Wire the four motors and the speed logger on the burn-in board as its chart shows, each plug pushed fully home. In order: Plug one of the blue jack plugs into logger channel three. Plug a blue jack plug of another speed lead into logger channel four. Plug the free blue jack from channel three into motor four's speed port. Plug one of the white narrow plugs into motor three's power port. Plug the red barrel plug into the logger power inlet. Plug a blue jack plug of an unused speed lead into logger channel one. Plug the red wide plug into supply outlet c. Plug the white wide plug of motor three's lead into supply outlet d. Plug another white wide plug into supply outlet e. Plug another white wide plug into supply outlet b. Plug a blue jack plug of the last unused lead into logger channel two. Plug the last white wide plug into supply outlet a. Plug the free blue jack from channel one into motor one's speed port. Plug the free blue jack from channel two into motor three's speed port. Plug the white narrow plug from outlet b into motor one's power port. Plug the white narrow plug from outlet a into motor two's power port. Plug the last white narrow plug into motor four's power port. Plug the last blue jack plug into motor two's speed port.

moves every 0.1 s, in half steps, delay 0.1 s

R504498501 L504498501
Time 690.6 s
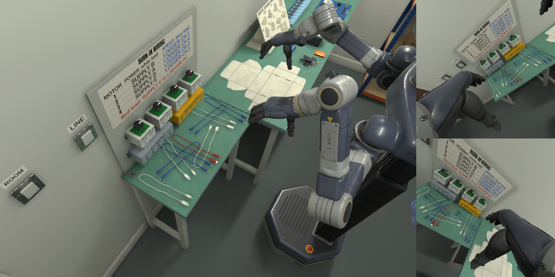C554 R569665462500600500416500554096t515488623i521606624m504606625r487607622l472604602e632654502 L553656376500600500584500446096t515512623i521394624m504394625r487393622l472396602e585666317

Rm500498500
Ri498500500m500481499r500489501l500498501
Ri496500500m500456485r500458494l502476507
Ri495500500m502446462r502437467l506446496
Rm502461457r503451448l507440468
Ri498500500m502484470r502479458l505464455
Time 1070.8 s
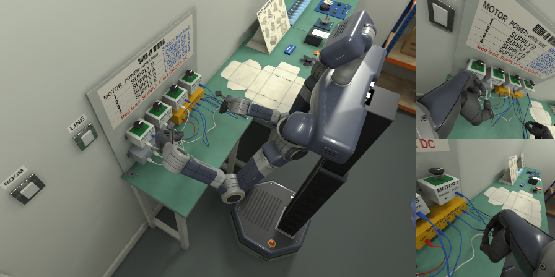C554 R522754480456589514531500595000t517539607i519551608m507545563r490543556l478542551e602751454 L472711409536549579593474473011t517471606i517435608m507456574r490460566l478461560e529739363

R480490544499488503500
R477486544500488500500
R472482539500486500500
R471478533501486502500
R472470528501488502500
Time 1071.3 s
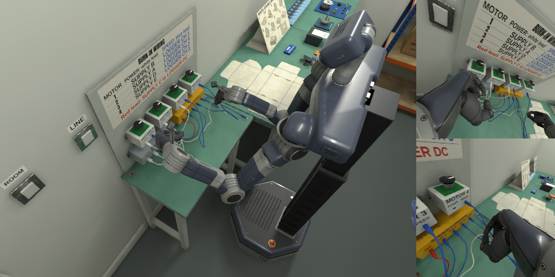C554 R513750493454589508518500598000t517539607i519551608m507545563r490543556l478542551e597749457 L472711409536549579593474473011t517471606i517435608m507456574r490460566l478461560e529739363

R478462518500492500500
R484456505
R489462490
R492472482
R495482480501502502500
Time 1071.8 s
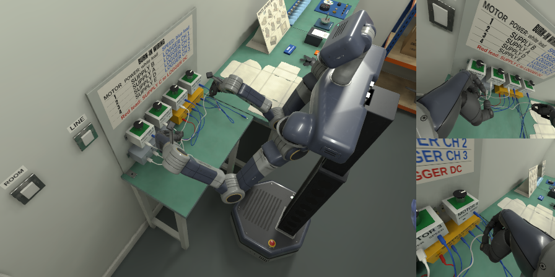C554 R508741494454589506513500599000t517539607i519551608m507545563r490543556l478542551e589744456 L472711409536549579593474473011t517471606i517435608m507456574r490460566l478461560e529739363

R498492480501504502500
R500496484498504501500
R501498490
R501498495500502500500
R503500498
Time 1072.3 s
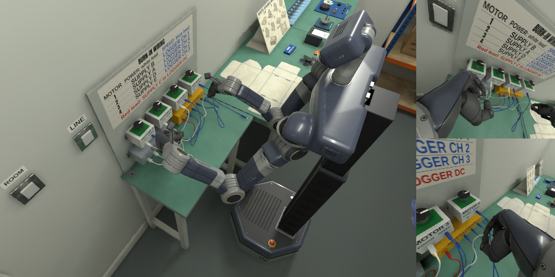C554 R506739490454588507516500599000t517539607i519551608m507545563r490543556l478542551e587743455 L472711409536549579593474473011t517471606i517435608m507456574r490460566l478461560e529739363

hold
hold
hold
hold
hold
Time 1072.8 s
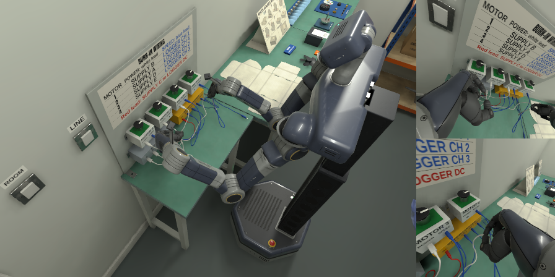C554 R506739490454588507516500599000t517539607i519551608m507545563r490543556l478542551e588743455 L472711409536549579593474473011t517471606i517435608m507456574r490460566l478461560e529739363

R507504508
R511512515
R513520522
R514526529
R514528536
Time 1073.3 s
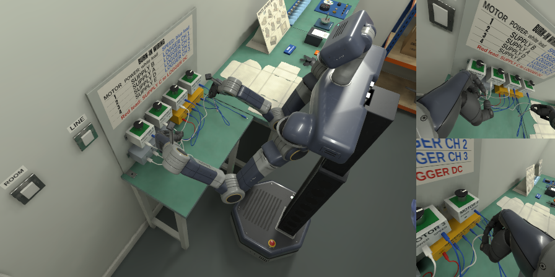C554 R508742493454588507516500599000t517539607i519551608m507545563r490543556l478542551e590745456 L472711409536549579593474473011t517471606i517435608m507456574r490460566l478461560e529739363

R511526542
R501522546
R490516547
R479508540
R475500528
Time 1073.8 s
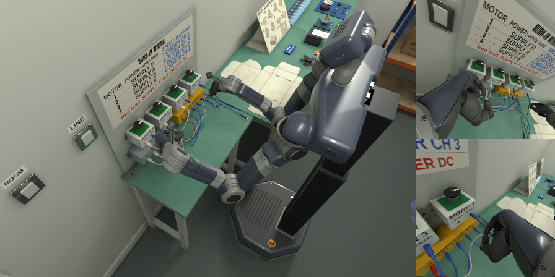C554 R508749505454588507516500599000t517539607i519551608m507545563r490543556l478542551e591747461 L472711409536549579593474473011t517471606i517435608m507456574r490460566l478461560e529739363

R480496521
R486496515
R490496511
R492496507
hold
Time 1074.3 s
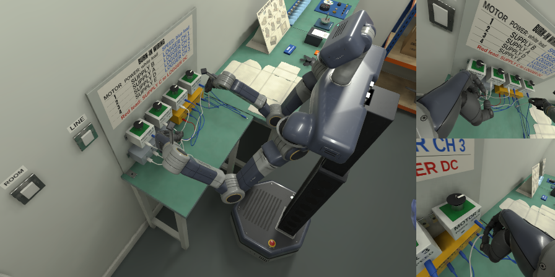C554 R502749510454588507516500599000t517539607i519551608m507545563r490543556l478542551e587744462 L472711409536549579593474473011t517471606i517435608m507456574r490460566l478461560e529739363

hold
hold
hold
hold
hold
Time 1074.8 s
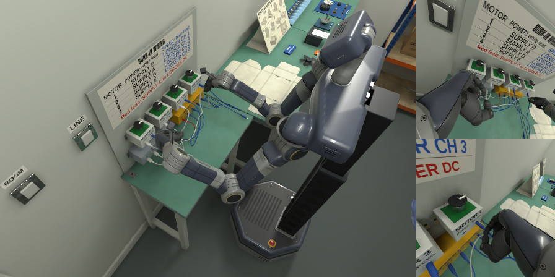C554 R502749510454588507516500599000t517539607i519551608m507545563r490543556l478542551e587744462 L472711409536549579593474473011t517471606i517435608m507456574r490460566l478461560e529739363

hold
hold
R503492501
R501482502
R499470503
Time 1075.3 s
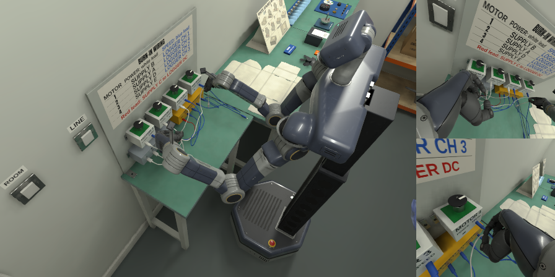C554 R502748510454588507516500599000t517539607i519551608m507545563r490543556l478542551e586743462 L472711409536549579593474473011t517471606i517435608m507456574r490460566l478461560e529739363

R499464498
R498462489499502503500
R495462480498502504500
R492476463496506505500
R493494448495508507500
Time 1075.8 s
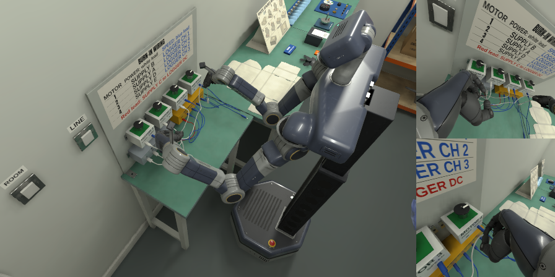C554 R500738507452588507518502598000t517539607i519551608m507545563r490543556l478542551e581740460 L472711409536549579593474473011t517471606i517435608m507456574r490460566l478461560e529739363

R501508442495508507500
R511514443495508507500
R524520449497508506500
R533526453500508507500
R538528457500506507500
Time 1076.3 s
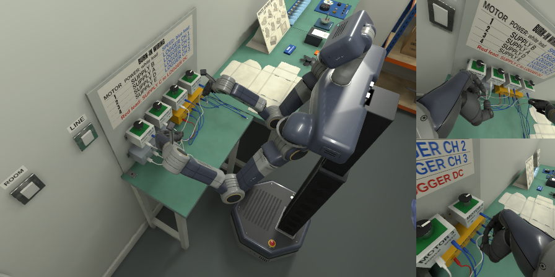C554 R501741493447585508524506597000t517539607i519551608m507545563r490543556l478542551e585742455 L472711409537548579593474473011t517471606i517435608m507456574r490460566l478461560e529739363

R539528459497506506500
R539528459497506506500
R539526459499506505500
R538524457499506505500
R539524456499506505500
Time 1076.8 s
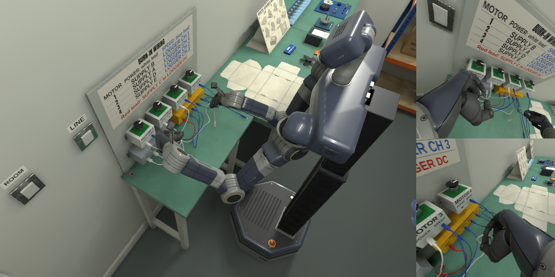C554 R511749481442581510530509595000t517539607i519551608m507545563r490543556l478542551e597748453 L472711409537549579593474473011t517471606i517435608m507456574r490460566l478461560e529739363

R539524456499506505500
R539524459499506505500
R534522464498504504500
R532520467
R526516473499502498500
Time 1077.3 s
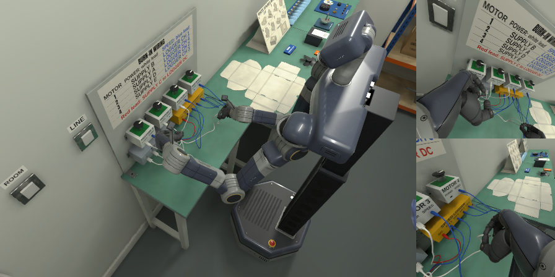C554 R521756468439578512534512593000t517539607i519551608m507545563r490543556l478542551e608753454 L472711409537549579593474473011t517471606i517435608m507456574r490460566l478461560e529739363

R523512480
R519510484
R515508489
R512506493
R509504495500502500500
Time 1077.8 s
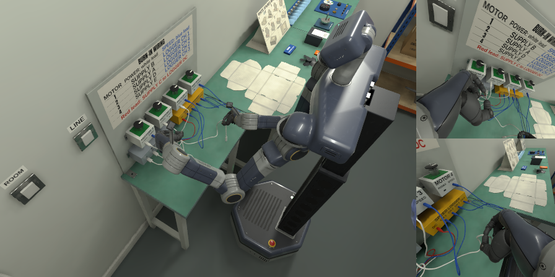C554 R526759463439578513535512593000t517539607i519551608m507545563r490543556l478542551e611754455 L472711409536549579593474473011t517471606i517435608m507456574r490460566l478461560e529739363

R505502497
hold
hold
hold
hold
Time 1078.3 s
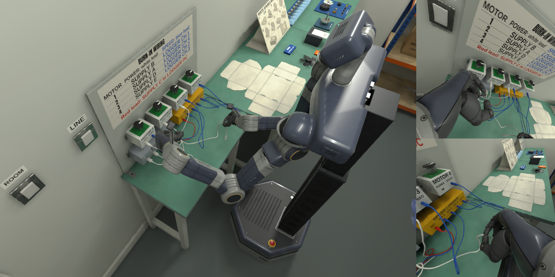C554 R526760463440579513536512592000t517539607i519551608m507545563r490543556l478542551e611754454 L472711409536549579593474473011t517471606i517435608m507456574r490460566l478461560e529739363

hold
hold
hold
hold
hold
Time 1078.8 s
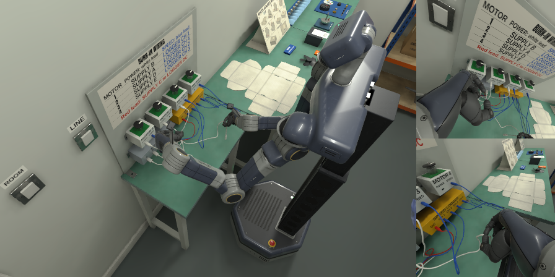C554 R526760463440579513536512593000t517539607i519551608m507545563r490543556l478542551e611754455 L472711409536549579593474473011t517471606i517435608m507456574r490460566l478461560e529739363

hold
hold
R505502493499502503500e505500493
R507506484500504504500
R508510482501508506500
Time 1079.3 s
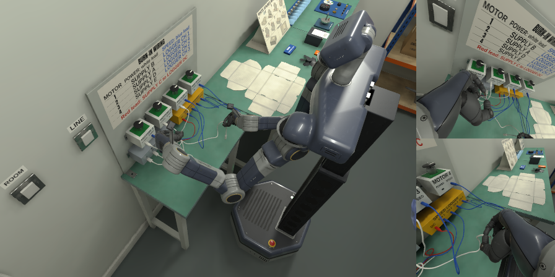C554 R526760461439578514537513592000t517539607i519551608m507545563r490543556l478542551e612754453 L472711410536549579593474473011t517471606i517435608m507456574r490460566l478461560e529739363

R508512482501510506500
R507516484500508507500
R505520488499508505500
R501520495499508505500
R498518501498506504500
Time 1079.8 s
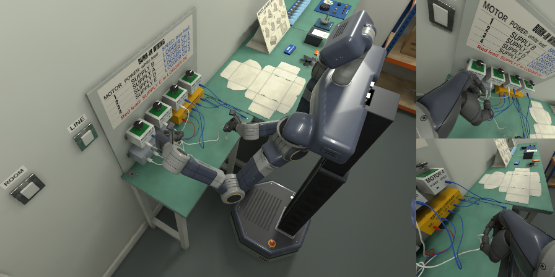C554 R527764457436575519543514589000t517539607i519551608m507545563r490543556l478542551e613754453 L472711409536549579593474473011t517471606i517435608m507456574r490460566l478461560e529739363

R494514513
R489510525
R485510534
R482512541
R479516540
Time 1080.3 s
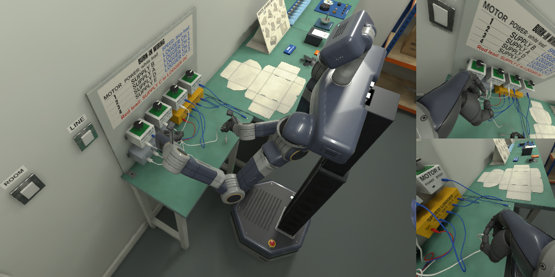C554 R524769463435574520545516588000t517539607i519551608m507545563r490543556l478542551e612754454 L472711409536549579593474473011t517471606i517435608m507456574r490460566l478461560e529739363

R480520537
R481522534
R480524533
R479526531
R480530530501500502500
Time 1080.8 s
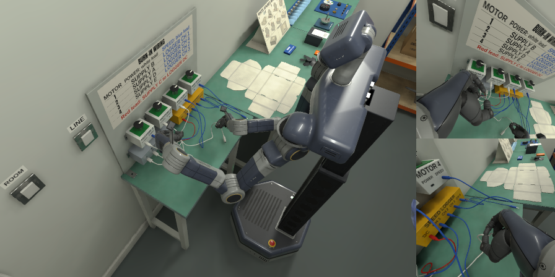C554 R518774472436574520545516588000t517539607i519551608m507545563r490543556l478542551e611754455 L472711409536549579593474473011t517471606i517435608m507456574r490460566l478461560e529739363

R484534528
R487536526
R488538523
R489538520
R489534518
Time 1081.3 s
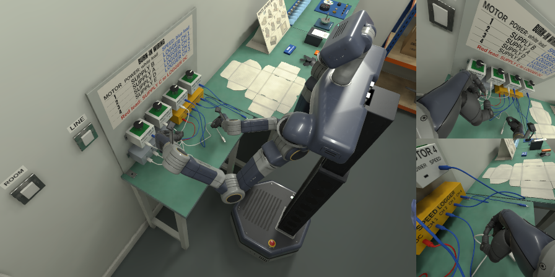C554 R512786480435574520545516588000t517539607i519551608m507545563r490543556l478542551e609754457 L472711409536549579593474473011t517471606i517435608m507456574r490460566l478461560e529739363

R492530514
R495526512499500498500
R498522508498500497500
R499516505498498497500
R499512505498498497500
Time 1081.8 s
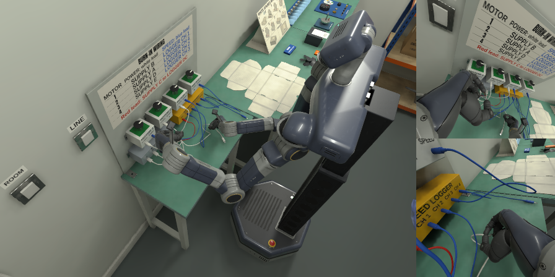C554 R510793483437575519545515588000t517539607i519551608m507545563r490543556l478542551e607753457 L472711409536549579593474473011t517471606i517435608m507456574r490460566l478461560e529739363

hold
R503502501
hold
hold
R503506501t502512493
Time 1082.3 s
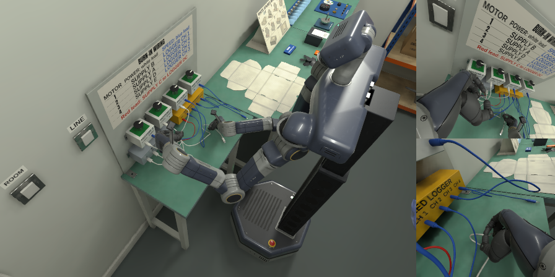C554 R509795484437576518545516588000t517539607i519551608m507545563r490543556l478542551e607753457 L472711409536549579593474473011t517471606i517435608m507456574r490460566l478461560e529739363

R503512501t501508495i501494495m500500502r500499502l500499501
R503512501t501499498i500505498m500499507r500498506l501499503
R503508501t500492501i498512500m500500507r500499506l501498507
Rt500491502i498512501m500499508r500499504l500499504
R503496501t500492501i499510501r500500502
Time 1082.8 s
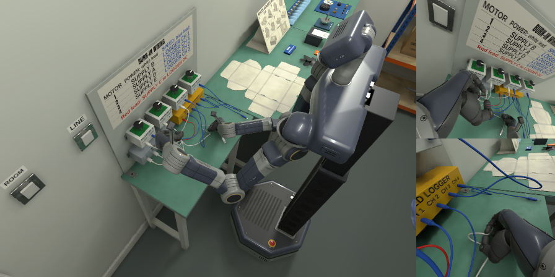C554 R509798484437576519545515588005t517532607i518561607m507544570r490541562l479539557e607753457 L472711409536549579593474473011t517471606i517435608m507456574r490460566l478461560e529739363

R504488500t500498499m500499504r500500502l500500502
R508480498t500500499i500503500r500500502l501499503
R515472494499496498500r500500502
R521466488498490497500i500499500r500500502l500500501
R526468480500478496500i500497500r500499501
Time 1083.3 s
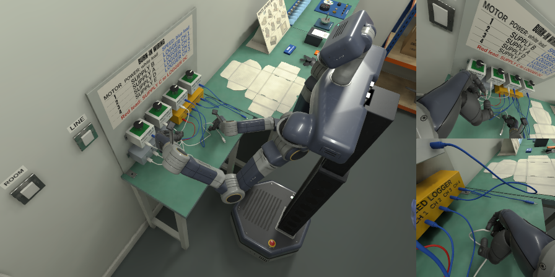C554 R511793482438576517543516589009t517530606i518566608m507543574r490541565l479539559e608753458 L472711409537548579593474473011t517471606i517435608m507456574r490460566l478461560e529739363

R526474473501462497500r500499501
R520474467502448496500
R511472463504436495500
R504474463504430495500
R500478468504430495500
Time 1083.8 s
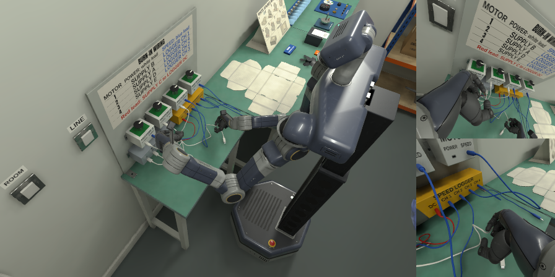C554 R516785472441580486492512599008t517530606i518564608m507543574r490540566l478539559e624757466 L472711409537549579593474473011t517471606i517435608m507456574r490460566l478461560e529739363

R499484475505430497500
R500488477505430497500
R502490480508430498500
R503492485507428500500
R505498488507428500500
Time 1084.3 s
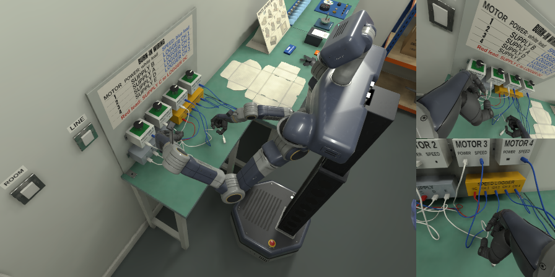C554 R516782464461583459437509577008t517530606i518564608m507543574r490540566l478539559e630757468 L472711409536549579593474473011t517471606i517435608m507456574r490460566l478461560e529739363

R507500492507430500500
R510506497507430500500
R513514499506428503500
R522524506505428504500
R529532513505430504500e455494494
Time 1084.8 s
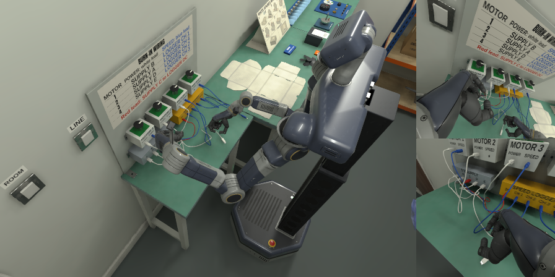C554 R520785463496586449401504515008t517530606i518564608m507543574r490540566l478539559e622757467 L472711409536549579593474473011t517471606i517435608m507456574r490460566l478461560e529739363

R533540520506438506500e459494496
R534546522503448505500
R529546522502462503500
R522540517502472503500
R515532510502480503500
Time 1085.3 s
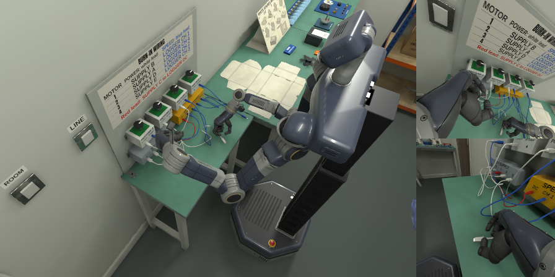C554 R529797468514587453404500471008t517530606i518564608m507543574r490540566l478539559e614756468 L472711409536549579593474473011t517471606i517435608m507456574r490460566l478461560e529739363

R507522505503488501500
R505510501502494499500
R503502501
hold
hold
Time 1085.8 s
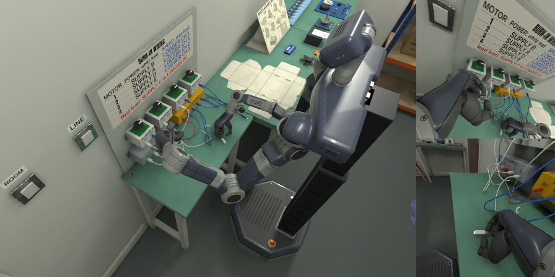C554 R529800469517588455406500465008t517530606i518564608m507543574r490540566l478539559e612755468 L472711409536549579593474473011t517471606i517435608m507456574r490460566l478461560e529739363

R501494497501492502500
R500492496501484502500
R495494491500474500500
R491500489500466500500
R492506491500468500500
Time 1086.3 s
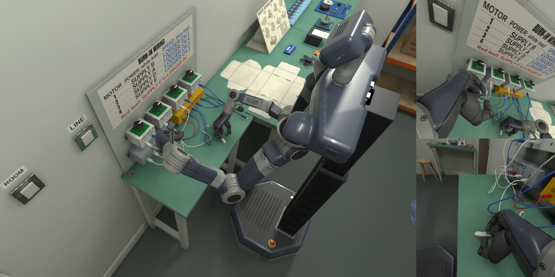C554 R528800467525588459414500448008t517530606i518564608m507543574r490540566l478539559e605753470 L472711409536549579593474473011t517471606i517435608m507456574r490460566l478461560e529739363

R496508493500478500500
R499510494501486502500
R501510497501492502500
R503514501
R503518501
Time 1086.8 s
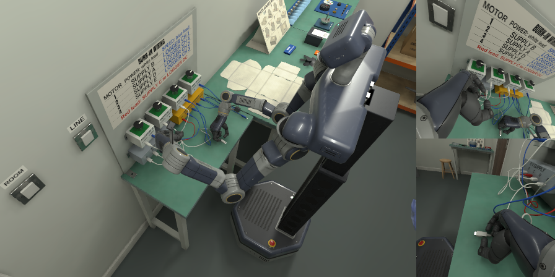C554 R527803466529588463422500438008t517530606i518563607m507543574r490540566l478539559e599751471 L472711409536549579593474473011t517471606i517435608m507456574r490460566l478461560e529739363

R503516501
R504516500
R507516500i499502503
Ri499503504
R509512499i498504505
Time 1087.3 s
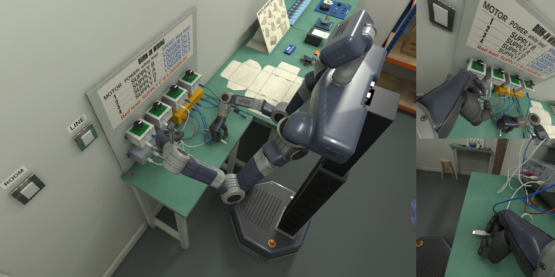C554 R526804466528588463422499438006t517530606i519561604m507543574r490540566l478539559e599751472 L472711409536549579593474473011t517471606i517435608m507456574r490460566l478461560e529739363

Ri498505506
hold
Ri498506507
R509508499i498507507
R504500500500500500500i498508507
R505498497500486500500i498508507
R511502491500466500500i498508505
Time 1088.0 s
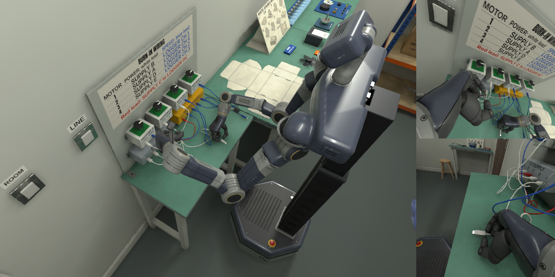C554 R526803466528588463422498437008t517530606i517564609m507543574r490540566l478539559e598750472 L472711410536549579593474473011t517471606i517435608m507456574r490460566l478461560e529739363

R511504491500468500500i500500499
R507504496500484500500i501497497
R506506499i501496497
R504508500i501496498
R503508501
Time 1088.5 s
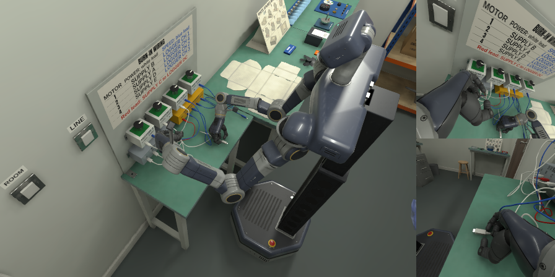C554 R528805465534588468435498424009t517530606i517565609m507543574r490540566l478539559e594748474 L472711409536549579593474473011t517471606i517435608m507456574r490460566l478461560e529739363

Ri500497499
Rt500505498i501494497m500500498r500500498l501500499
Rt500509497i501490496m500500497r500500497l501500497
Rm500500497r500500497
Rt499497502i499505502m499501502r500500502l500500502
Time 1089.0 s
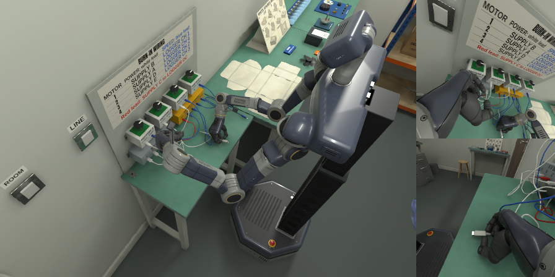C554 R528805465535588469435498424002t519534604i519559606m507543572r490540564l479539557e593748474 L472711410536549579593474473011t517471606i517435608m507456574r490460566l478461560e529739363

Rt499495503i499506502m499500502l500500502
R503498501t498494503i499507502m500500502
R503494501501498502500i499505502m500500501r500500502l500500501
R508496498501470502500t498495502r500500501
R512498493500438500500i500499500
